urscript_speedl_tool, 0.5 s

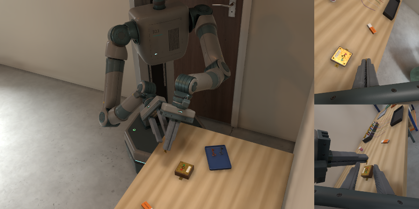R -37 917 956, 26 29 -92, -65 76 6, 40. L -21 916 896, -33 80 -50, -90 -44 -9, 3. Camera 1026, -4 62 79, 100 7 0

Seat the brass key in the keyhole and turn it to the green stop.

speedl(in_tool([-0.001, 0.000, 0.001, 0.00, 0.00, 0.00]), a=5) # right
rq_move(175) # right
speedl(in_tool([0.002, 0.000, 0.001, 0.00, 0.00, 0.00]), a=5) # left
rq_move(254) # left
